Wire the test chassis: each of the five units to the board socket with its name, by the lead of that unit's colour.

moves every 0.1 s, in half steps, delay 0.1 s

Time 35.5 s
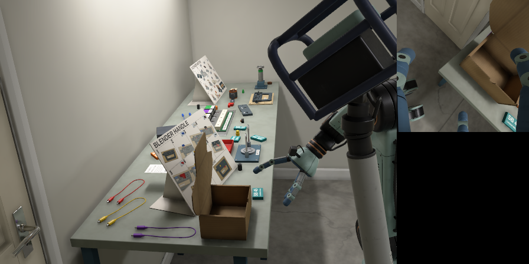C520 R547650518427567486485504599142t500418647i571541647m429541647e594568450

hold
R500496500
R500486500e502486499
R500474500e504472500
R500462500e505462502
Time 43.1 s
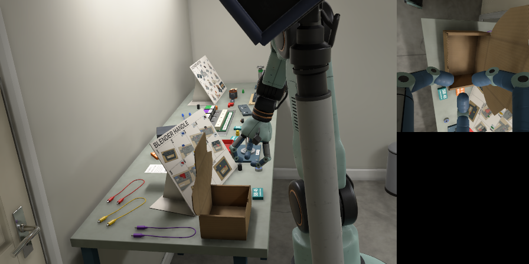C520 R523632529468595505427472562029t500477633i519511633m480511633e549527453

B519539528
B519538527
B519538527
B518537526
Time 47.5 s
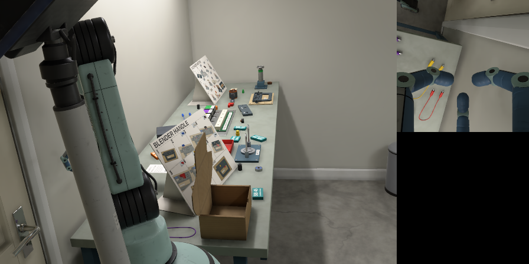C520 R397633540468595497414472542029t500477633i519511633m480511633e437527471

R518526553500486496500
R524536572498482496500
R528544584494478496500
R529546588490476498500
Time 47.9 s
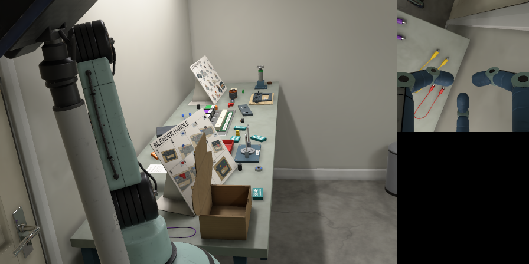C520 R401639552470595492409474533029t500477633i519511633m480511633e434529483

R528548590487474500500
R528548590485474500500
R527550589483476501500
R526548581482478504500
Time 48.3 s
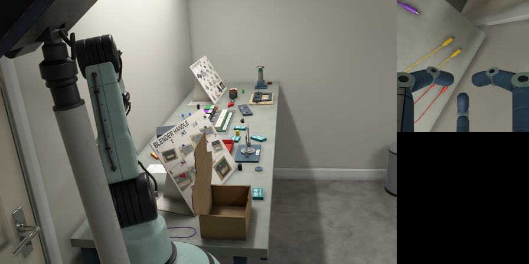C520 R408650573474593474404477515029t500477633i519511633m480511633e432544517

R523548575481480507500
R521548570481480507500
R520550563481482507500
R518552558483484506500
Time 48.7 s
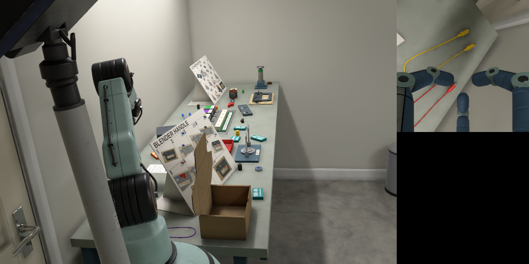C520 R413659586475587458403474505029t500477633i519511633m480511633e433559534

R516558550485488507500
R514560540487490506500
R507552525493494503500
R503542512496496502500
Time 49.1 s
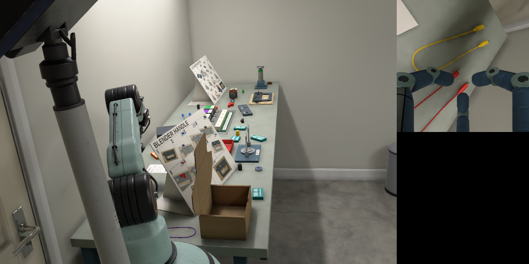C520 R416671596475580446404471500029t500477633i519511633m480511633e436582549

R499522503
R500508500
hold
hold
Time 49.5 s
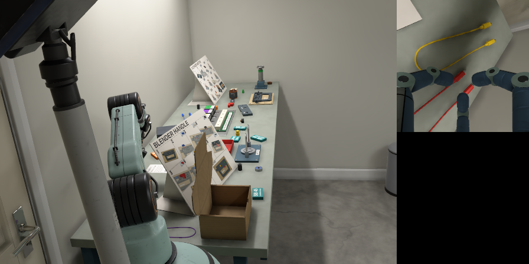C520 R417675596476580445405470499029t500477633i519511633m480511633e436589552

R488512499
R476526496
R471536494500502500500
R473544495
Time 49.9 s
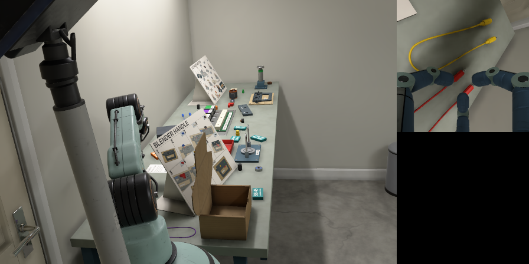C520 R413679596475580445405470499029t500477633i519511633m480511633e435590552

R483544497
R488540499
R495530498
R497518499
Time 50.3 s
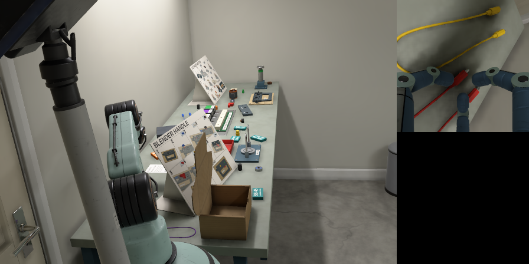C520 R410688595475580445405470500029t500477633i519511633m480511633e432595554

hold
R500502500
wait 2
R500502500
R500504500
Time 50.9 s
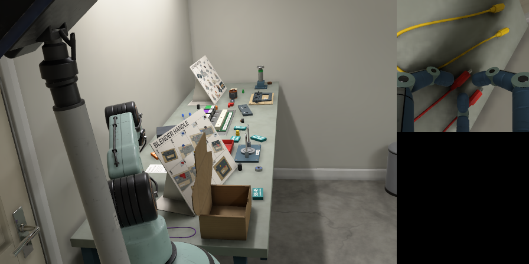C520 R410689595475580445405470500029t500477633i519511633m480511633e432597554

R500506500
R500506500
R500506500
R500508500
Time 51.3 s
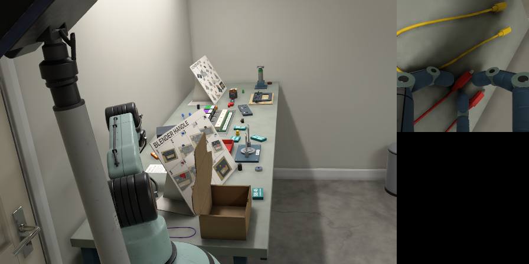C520 R410691595475580445405470500029t500477633i519511633m480511633e432598554

R500500500
Rt500499500
hold
hold
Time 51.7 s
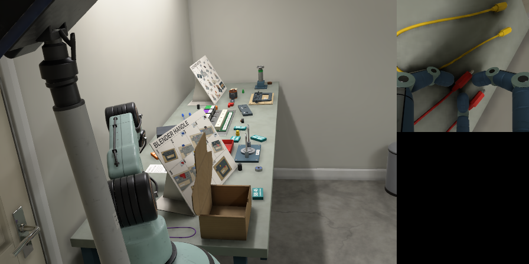C520 R410691595475580445405470500029t500477632i519511633m480511633e432597554

hold
hold
R500502500t500503501i497498500m503498500
R500504500t500505500i496497500m504497500
